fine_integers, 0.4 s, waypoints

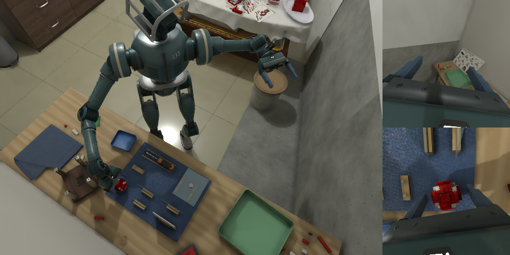R 560 -356 54, 20 28 -94, 82 -57 0, 95. L 441 451 523, 98 16 -13, 16 -99 1, 110. Base. Camera 984 -90 1308, -47 13 -88, 25 97 1
55986,-35576,5450,-26091,-13651,-4712,9486,44105,45090,52329,-22860,-1951,-19985,11000,0,0,0

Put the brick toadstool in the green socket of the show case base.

55948,-35591,5522,-26094,-13649,-4714,5486,44102,45085,52330,-22860,-1951,-19985,11000,-20,-16,-3
